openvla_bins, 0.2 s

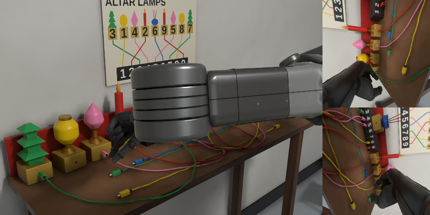R 389 -18 1211, 33 58 75, -86 -16 49, 9, tips 15 30 124, 15 64 125, 7 44 74, -10 40 66, -22 39 59. L -114 118 795, -60 80 -8, 38 19 -91, 9, tips 15 -30 124, 15 -64 125, 6 -43 74, -10 -40 66, -22 -39 59. Base. Camera 469, -1 -95 -30

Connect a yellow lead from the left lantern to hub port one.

156 136 150 131 157 137 23 128 128 128 128 128 128 128 128 128 128 128 128 128 128 128 139 140 137 136 99 120 23 128 128 128 128 128 128 128 128 128 128 128 128 128 128 128 128 128 128
